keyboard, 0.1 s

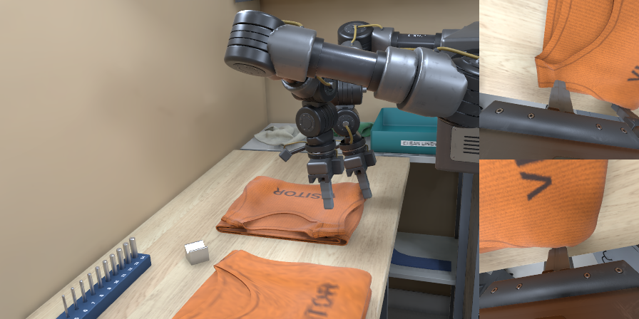R 299 533 1217, 24 97 -10, 37 0 93, 0. L 172 486 1066, 10 99 -4, 37 0 93, 0. Base. Camera 1470, -3 32 95, 100 8 0

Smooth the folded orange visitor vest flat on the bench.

R> d2 s1
